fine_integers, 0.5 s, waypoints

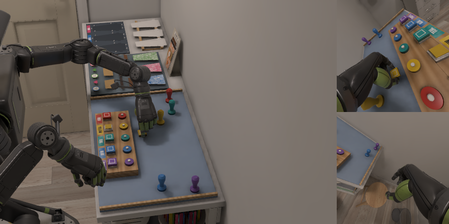R 325 -382 1029, 0 0 -100, 99 -13 0, 27, tips 15 18 124, 15 76 126, 6 43 74, -10 40 66, -22 39 59. L 526 54 825, -1 -1 -100, -5 100 -1, 15, tips 15 -26 124, 16 -68 125, 7 -43 72, -10 -40 63, -21 -39 58. Base. Camera 368 -1354 2046, 14 77 -62, 98 -17 1
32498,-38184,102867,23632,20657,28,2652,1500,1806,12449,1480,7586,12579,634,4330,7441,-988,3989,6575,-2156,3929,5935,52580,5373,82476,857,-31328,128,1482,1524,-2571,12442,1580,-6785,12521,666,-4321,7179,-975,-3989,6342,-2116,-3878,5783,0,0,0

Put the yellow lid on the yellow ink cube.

32513,-38192,102861,23620,20649,38,2640,1507,1815,12451,1558,7611,12576,631,4317,7376,-990,3993,6591,-2150,3959,5901,49692,5777,87212,485,-31324,92,57,1624,-4071,12042,1680,-5385,12121,673,-4328,6606,-966,-3990,5793,-2063,-3956,5322,-7,-3,1
